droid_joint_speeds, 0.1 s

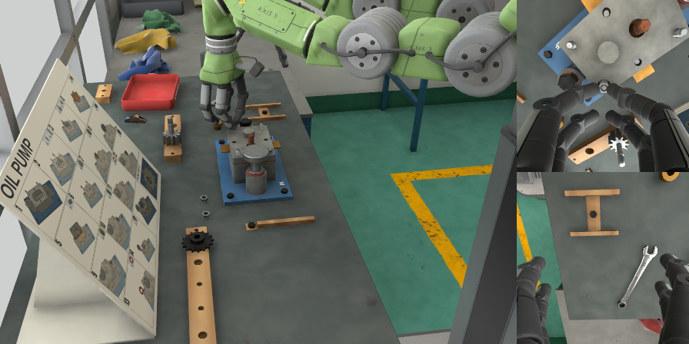R joints 33 -14 92 32 123 144 90, 445 -432 111, 0 0 -100, 100 1 0, 126, tips 18 -74 147, 18 74 146, -18 74 147, -18 -75 147. L joints -39 40 34 30 47 -130 -42, 535 -174 92, 0 0 -100, 62 79 0, 7, tips 18 11 146, 18 -12 147, -18 -12 147, -18 11 146. Torso joints 824. Base. Camera 584 834 606, -10 -84 -54, -99 12 -2

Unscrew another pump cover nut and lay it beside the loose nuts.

[0.00, 0.01, -0.01, 0.00, 0.00, 0.00, 0.00, 0.00, 0.000, 0.000, 0.000, 0.000, 0.000, 0.000, 0.000, 0.000, 0.000, 0.000, 0.000, 0.000, -0.04, 0.09, -0.17, 0.07, 0.02, -0.04, -1.03, 1.00, 0.000, 0.000, 0.000, 0.000, 0.012, 0.000, 0.000, 0.000, 0.000, 0.000, 0.000, 0.000, 0.000, 0.000, 0.000, 0.00]
